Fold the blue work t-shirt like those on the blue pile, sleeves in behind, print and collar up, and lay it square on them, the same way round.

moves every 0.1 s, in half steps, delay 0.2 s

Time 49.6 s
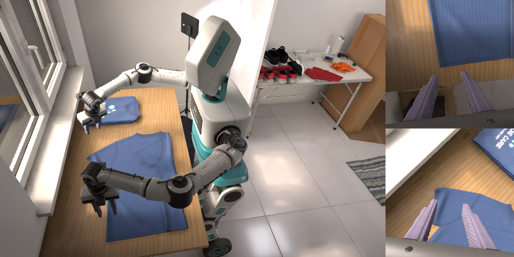C543 R379735495474593526570499572050e445673534 L423746385501600500598499521047e496677369

R500500500499500502500
hold
hold
hold
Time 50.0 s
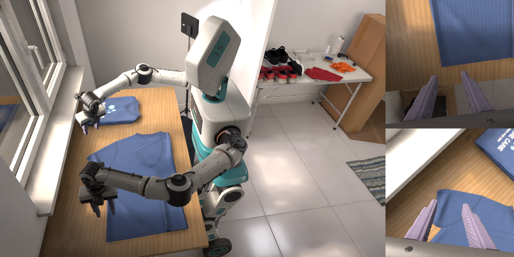C543 R378735495473593526569500572050e445672535 L423746385500600500598500521047e496677369

R500508500e501504498 L500508500e501510498
R500520500e501516498 L500522500e501522498
R500534500e500532500 L500536500e501534498
R500546500e500542500 L500546500e501542498
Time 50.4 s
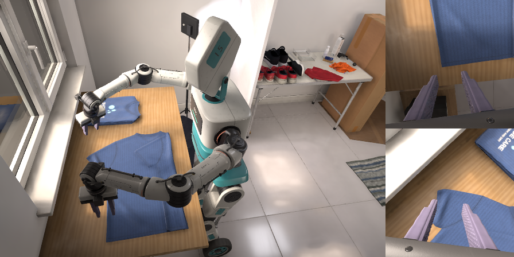C543 R378737495473593526570500572050e446674535 L423748385500600500598500521047e496679369

R500552500e500546500 L500550500e501546498
R501548498e500546500 L500548500e501544498
R500542500e500542500 L500542500e501540498
R500538500e500538500 L500538500e501540498
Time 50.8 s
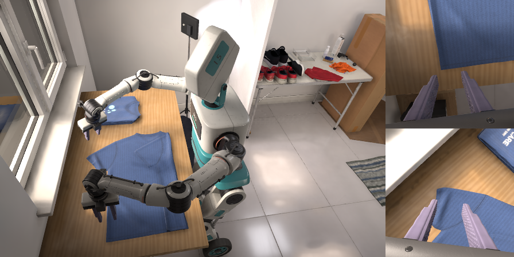C543 R378748495473593526569500572050e445684535 L423758385500600500598500521047e496688369

R500534500e500534500 L500534500e501536498
R500532500e500532500 L500532500e501532498
R500530500e500532500 L500530500e503530499
R500530500e501532498 L500530500e502530501
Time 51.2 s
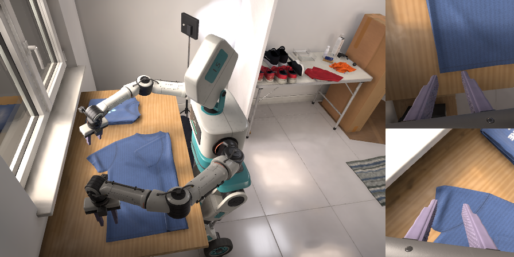C543 R378756495473593526569500572050e445691535 L423766385500600500598500521047e496696369

R500538500e501538498 L500536500e500538500
R500538500e500540500 L500538500e500540500
R500528500e500534500 L500530500e502534501
R500512500e501520498 Le502518501
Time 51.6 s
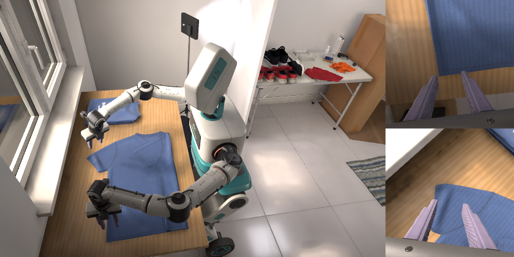C543 R378764495473593526569500572050e445699535 L423774385500600500598500521047e496704369

hold
hold
L500502500
hold
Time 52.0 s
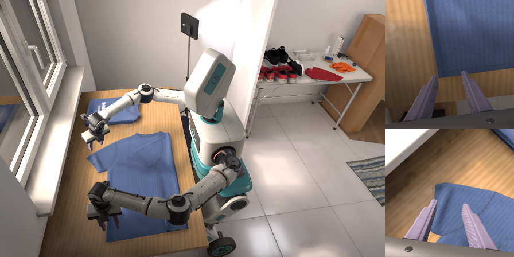C543 R378765495473593526569500572050e446702535 L423775385500600500598500521047e496707369

hold
R496508503 L500504500
R494514503 L498508499500500500497
R488522505 L497512496
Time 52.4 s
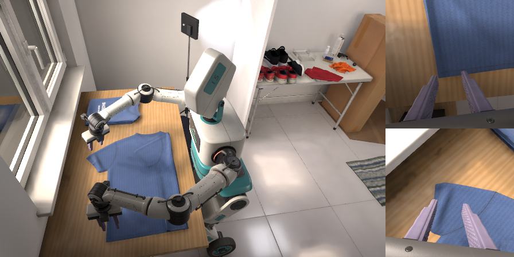C543 R378766495473593526569500572050e446702535 L423776385500600500598500521047e496707369

R484528505500502500497 L497516496
R480536508 L498520495
R477540509 L498524495
R480544508 L497526494
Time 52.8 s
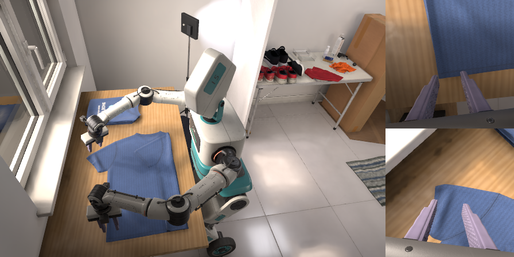C543 R375771496473593526570500571050e445706533 L422779384500600500598500521044e496708369

R481544506500502500500 L496528495
R483544507 L497530496
R486544504500502500500 L497530496500500500497
R489544503 L499530497500500500497
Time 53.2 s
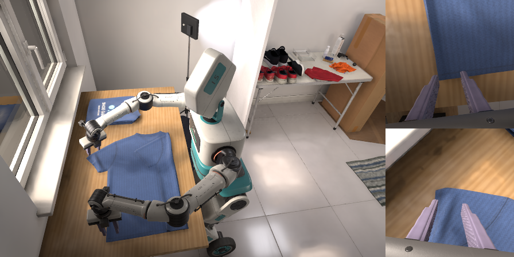C543 R371781498474593527571500570047e445712529 L422785383500600500598500521044e495711370

R495542502500502500500 L498530499
R497536501499502502497 L500528500
R499532502 L500528500
R499528502500500500500 L500524500
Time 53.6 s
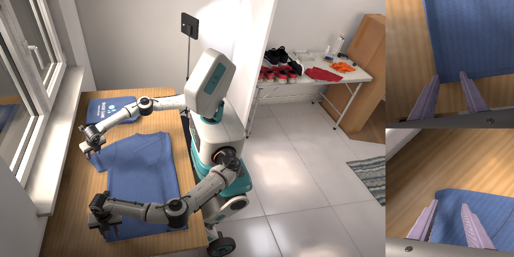C543 R369790498474593527572500569047e445718526 L422792383501600500598499521041e495715370

R500526500 L500522500
R499518497 L500518500
R500512500 L500512500
R500508500 L500508500
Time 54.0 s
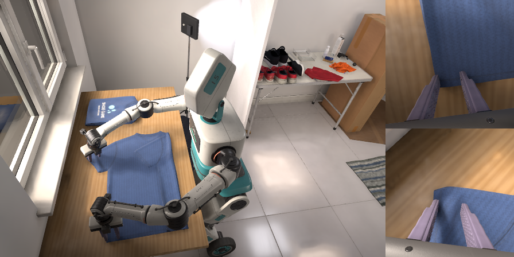C543 R369795499474593527572500569044e446721525 L422796383500600500598500521041e494717370

Le501496498
hold
hold
R502508501500500500496 L502508501500500500497
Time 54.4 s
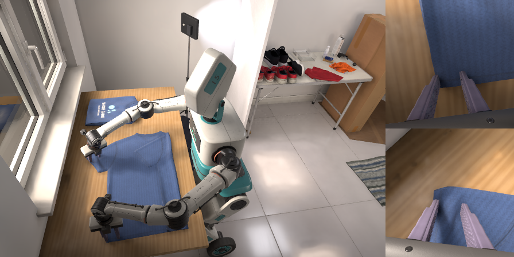C543 R369795499474593527572500569044e446721525 L422796383500600500598500521041e494717370

R504508502500500500490 L504508502500500500490
R504508505501500498490 L506508501500500500490
R506508505501500498490 L506508501
R506508505499500497493 L504508500500500500497
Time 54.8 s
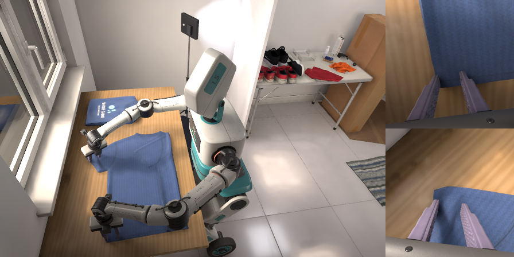C543 R369795499473593527572500570036e445720526 L422796383500600500598500521031e495717370

R506508505499500497490 L506508501500500500492
R506508505501500498490 L507508499
R504508505501500498490 L507508499501500498497
R504508505501500498497 L507508499501500498500
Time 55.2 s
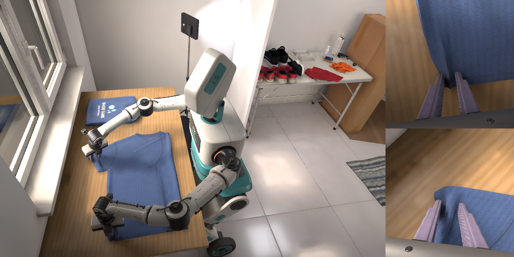C543 R370795500474593527572500570025e445720529 L423796383499600500598501521023e496716369

R506508505501500498490 L506508501501500498496
R506508505501500498495 L509508500
R504508505500500500497 L508508502500500500495
R506508505 L509508500
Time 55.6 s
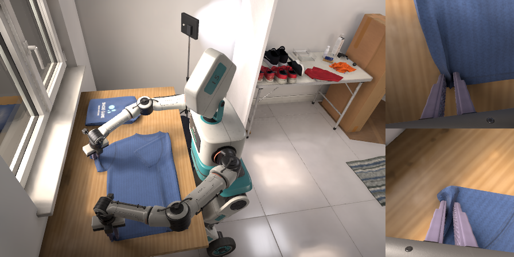C543 R371795500473593527572500570015e445719531 L424796383500600500598500520016e497716368

R505508507499500497494 L507508499501500498497
R505508507 L507508499
R506508505 L506508501501500498497
R506508505501500498497 L509508500
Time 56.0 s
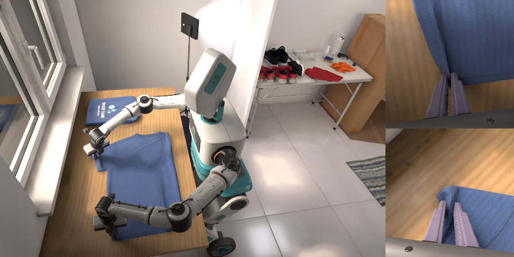C543 R372795501473593526572501570008e444719533 L425796384499600500598501520007e498716367

L507508499498498499504
R504508505501502498503
R503508504 L504508500501500498500
hold
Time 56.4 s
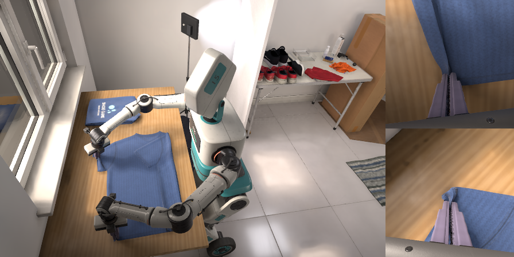C543 R373795502474593527572501570004e444718534 L426796384499600500598501521003e498716367

R502508501501500498495 L503508499501500498495
hold
R501508503
hold
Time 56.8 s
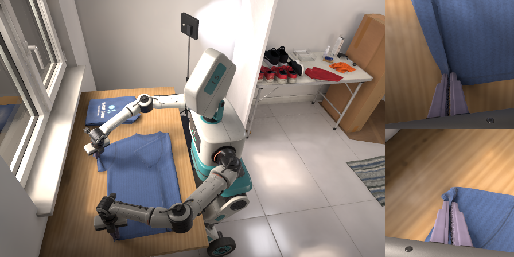C543 R373795502474593527572500569005e444718534 L426796384499600500598501521002e498716367

hold
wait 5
R504498500502504501500 L503506499
R509486500504506502500 L504502500498500499500
R511476497505508503500 L504498500499500502500
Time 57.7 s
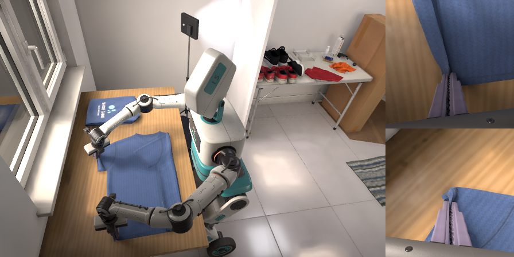C543 R373795502474593527572500569004e444718534 L426796384499600500598501521002e498716367

R511470497505510503500 L504494500499500502500
R514468496505510503500 L503490499499500502500e504486497
R514468498505512503500 L504488502
R518468500505512503500 L504488500499500502500
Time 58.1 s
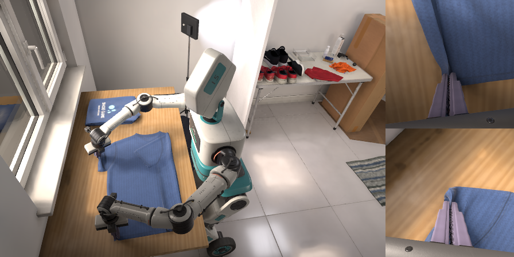C543 R375790501474591532576499564004e444715533 L427795384498600500598502520002e500715366

R521466500507512504500 L506490501499500502500
R521466502506514505500 L506488501500500504500
R523464503506516505500 L506486501499500506500
R529464506507516504500 L508486502499500506500
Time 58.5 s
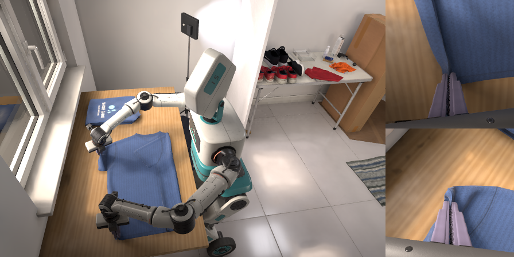C543 R380782501474588539583499556004e445711532 L428793384496600499598504520002e502713364

R533462506507514504500 L510488503499500506500
R537464508508516506500 L511488501499500506500
R540466510508516506500 L512488502499500506500
R543472509507516504500 L512490502498500508500
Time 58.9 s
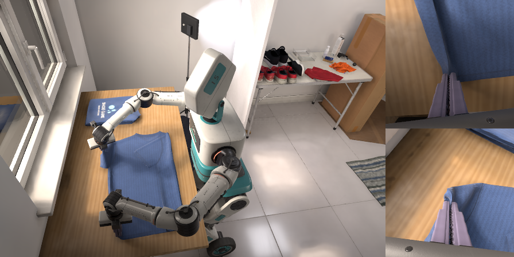C543 R385775503475586545588500548004e445706533 L430790384492600498598508520002e506712361

R545474510507518504500 L514492503498500508500
R549476510509518505500e506470497 L517492502497500510500
R553478510509518505500e513452493 L517492502499500511500
R560480511509518505500e513454493 L519492503499500511500
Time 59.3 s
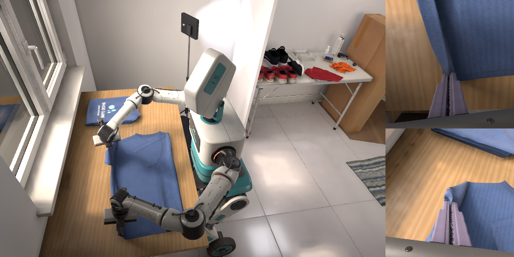C543 R395768504478582553593502537004e446701534 L432788385486599496597515520002e512711358

R562482510508518506500e513460493 L519492503497500510500
R563486513508518506500e513464493 L519494503497500510500
R563492513506518505500e510474498 L519496503499500511500
R561498512500518509500e509474509 L519498503498500512500
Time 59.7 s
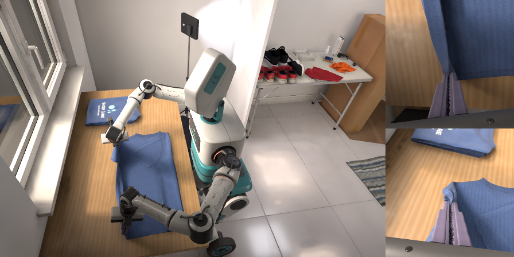C543 R408764507481577561597505525004e449691533 L436786386477597495595523520002e519711354

R561504512495516513500e513464514 L519500503498500512500
R561508512493516514500e512466515 L520502504496500512500
R562510510492516516500 L520502504498500512500
R560514511492514516500 L519502503498500512500
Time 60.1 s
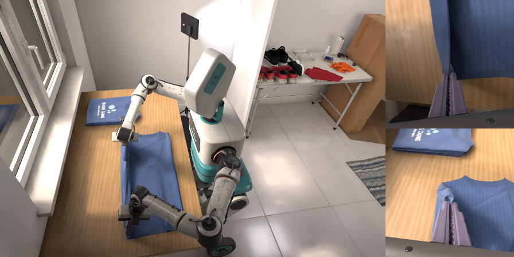C543 R422764510482576563598513513004e451684535 L441786386469595493593532519002e526712351

R557516512493514517500 L517504502498500512500
R553518510493516517500 L514504503497500514500
R548520507493514514500 L514504503497500514500
R545522508493514514500 L514506503497500514500
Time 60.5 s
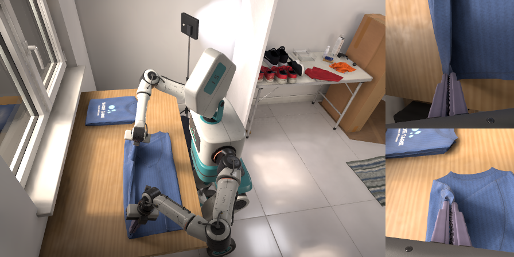C543 R435767512478576561596526502004e452681538 L445786387460591491589541519002e534714349

R543526509492514516500 L514508503496500512500
R538532509493512514500 L512508502496500512500
R533534506493512514500 L508508502498500512500
R527534505493514514500e492518489 L508508502498500512500
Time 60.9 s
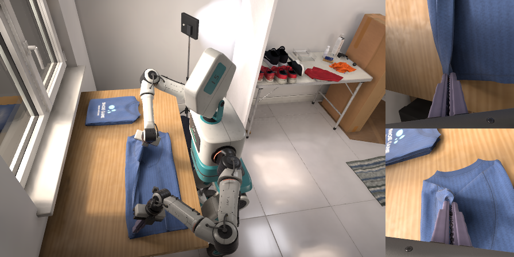C543 R444772514475577558592538490004e452681538 L448787388451586489584551517002e539716348

R522534505495512513500e490522488 L508508502498500512500
R519532503493510512500 L506508501498500512500
R517530502493510512500 L504508500498500512500
R512530502493510512500 L504508500496500512500
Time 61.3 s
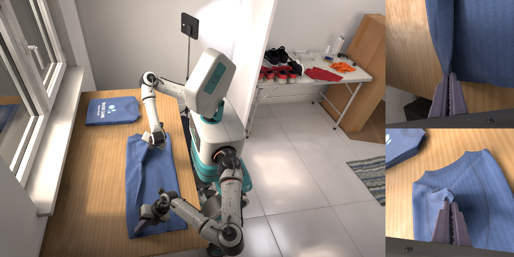C543 R450780515472577557587546481004e451685535 L450789388443581488579559517002e544718348

R510530503494510511500 L502508501496500512500
R508528502495510509500 L502508501499500511500
R506526501495508509500 L502506501499500511500
R504524500495506509500 L503506499498500508500
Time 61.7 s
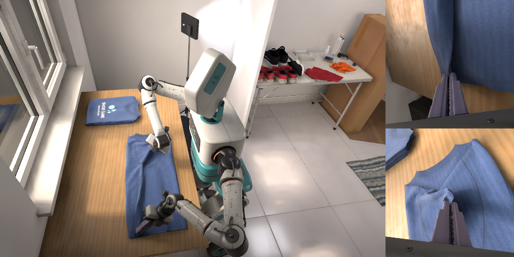C543 R453787515469577556580553472004e450689531 L450791388436575486574566515002e547720348

R502522501495506509500 L502506501499500506500
L500504500498500504500
R502504501 L500500500499500502500
L500500500
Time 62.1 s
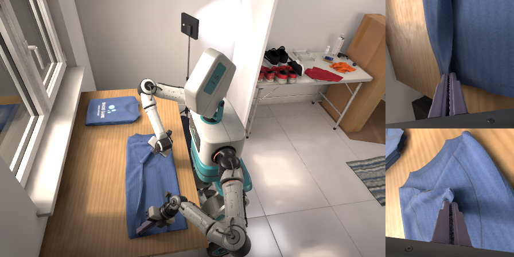C543 R453792516467577555575557467004e449691529 L451792388432571485570570515002e548721348

hold
hold
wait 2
R500500500502500501510 L502498501500500500510
R500498500 L502498501500500500512
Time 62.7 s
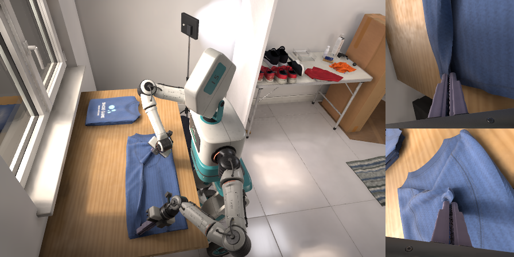C543 R454792516467577555575557467004e449691529 L451792388431571485570570515002e548721348

R501498498 L504498502
R503496499500500500516 L504498500501500498517
R505496498 L506496501502500496500
R505494498500500500505 L506494501501500494505
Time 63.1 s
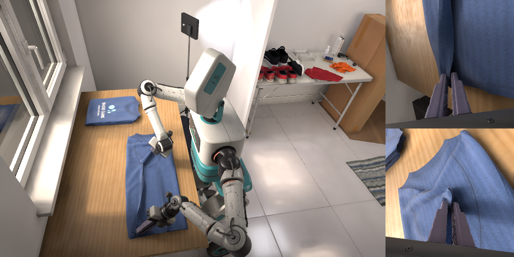C543 R454791515467576556575557467020e449691528 L451792388432572486570569515019e548720348

R508494497 L508494502502500492500
R511492497500500500504 L508494502503500490504
R514492496 L513494500502500488500
R516490495500502500503 L515492501501500485503
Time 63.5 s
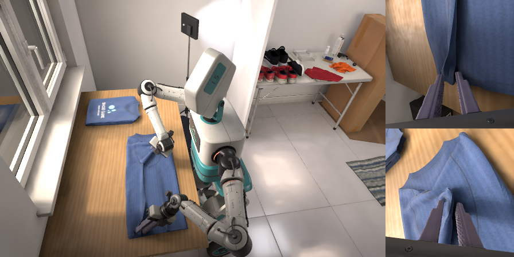C543 R456790515467576556575557467029e450690528 L453791389436576487574565516028e549719348

R522488493 L520490504504500484500
R525486491500500500503 L522488505505500482503
R523484490 L525486504504500480500
R523478490500500500504 L525482504505500478504
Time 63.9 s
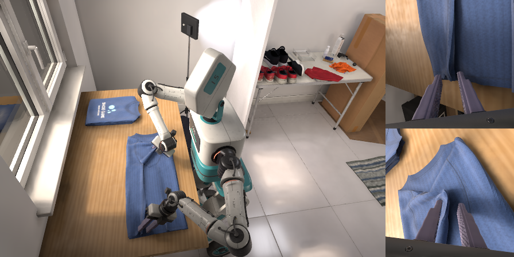C543 R460787513467576556575557467035e451689526 L457788389446583489581555517034e549718348

R523472490 L525476504506500476500
R522470489498500499500 L524470506504500475500
R515468488496500495500 L518470505504500475500
R509466487490500488504 L510468503505500478504e471478503
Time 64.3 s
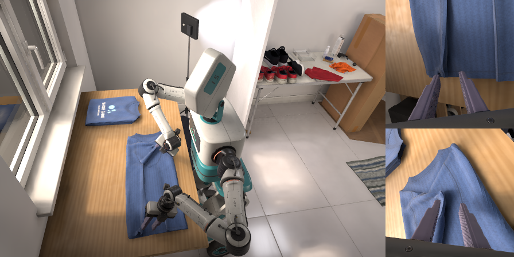C543 R465782511467576555575557467039e453686524 L463783390461592492590540519038e547715348

R507466483486498484500 L504466500504500480500e469476504
R505468482481498481500 L502466501504500480500e466480505
R503468481481500481500 L500466500504500480500e466482505
R503466481481500481503 L497464501503500481503e465478506
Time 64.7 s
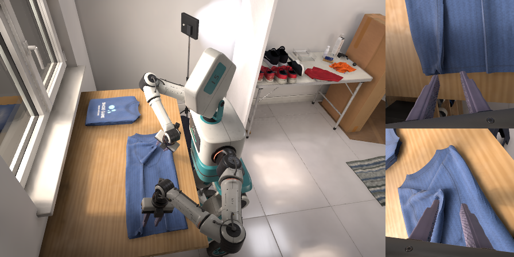C543 R467774507475585546581544462043e452682535 L464776391477597495595524520042e540711349

R503464481482500482500 L494462499505500482500
R501466485483498484500 L492466498504500484500
R500480491491498491500 L494480499
R499494497497500496500 L498494499499500497500
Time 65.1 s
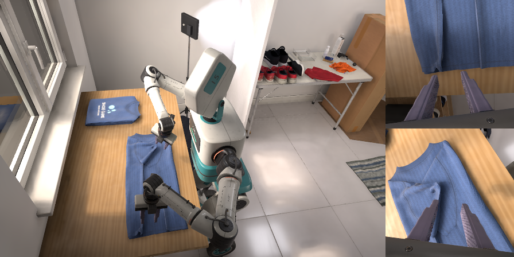C543 R467766503487593534586528458046e453681548 L463768390490599498597510520045e532707350

hold
hold
R496500503497508501500
R494502503495518502500
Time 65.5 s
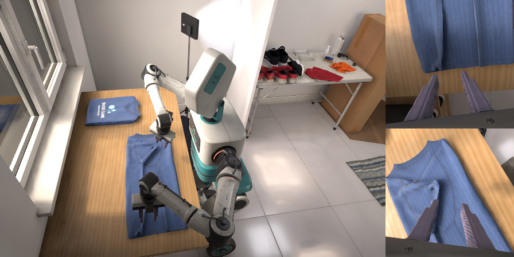C543 R467766503488594532587526457046e453681550 L463767390491600498598509520045e531706351

R491502504495522502500
R488502505495522502500
R488502505492524503500 L500500500
R488504505492524503500
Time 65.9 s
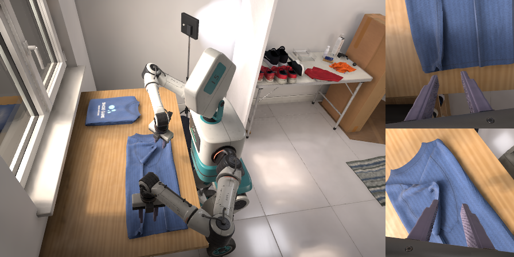C543 R465766504492595530579524444046e453682554 L463767390491600498598509520045e531706351

R488504505492524503500e506500523
R486506504493526501500e506500523
R486506504492528503500
R486506506492528503503
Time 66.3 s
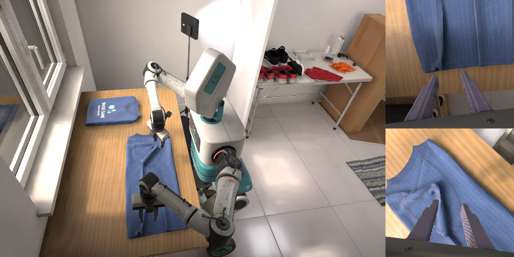C543 R462767505496597525564521427046e454682560 L463767390491600498598509520045e531706351

R486508506492528503500
R484510505492528503500
R482510504492528503500
R482510504490528502500
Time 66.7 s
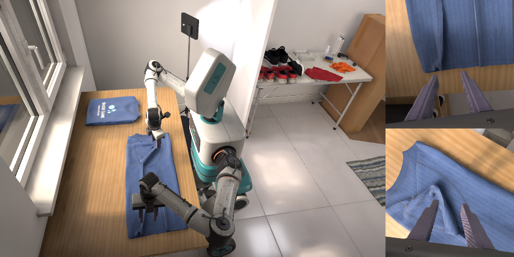C543 R459769506499598520549518415048e455684566 L463767390491600498598509520045e531706351

R481510506490530502500
R481510506492530503500
R479512505491530504500
R479512505489530503500
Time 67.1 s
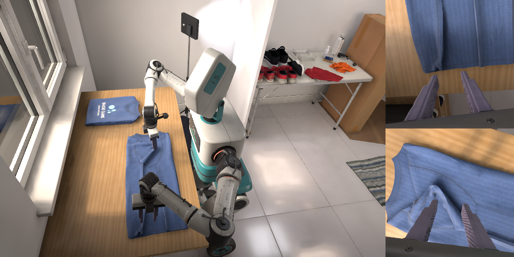C543 R455771507501599513529512405049e456687572 L463767390491600498598509520045e531706351

R479514505490530502500
R479514505490532502500
R479514505492532503500
R478514507492530503500e510506523
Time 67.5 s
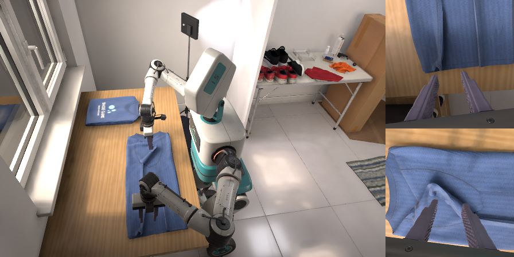C543 R451774508501600505505505400049e458690578 L463767390491600498598509520045e531706351

R476514508494528503500
R473516508496526503500
R473520508500524500500
R470524509500524500500
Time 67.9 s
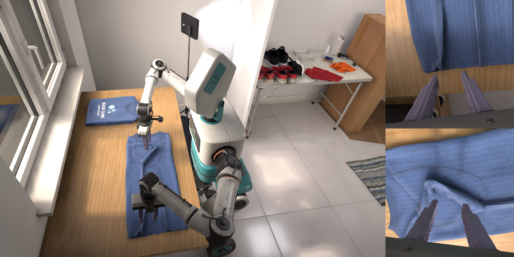C543 R446777510500600500483500401049e459692582 L463767390491600498598509520045e531706351

R472526510500524500500
R475526509500524500500
R481526506500522500500
R488526505500520500500
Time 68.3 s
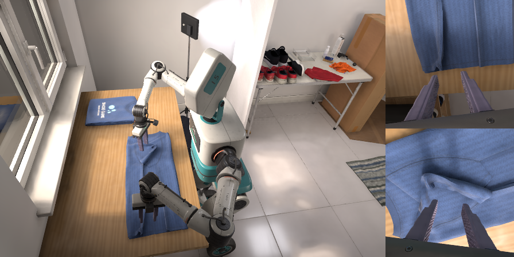C543 R440783512501600500465500406049e458695582 L463767390491600498598509520045e531706351

R495524502499512502500
R498520499
R500520500502502501500
R500520500
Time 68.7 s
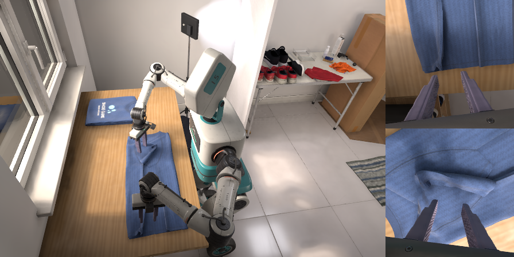C543 R438788513500600500457500410049e457697582 L463767390491600498598509520045e531706351

R500520500500500500500
R500518500
R502518501
R501516498
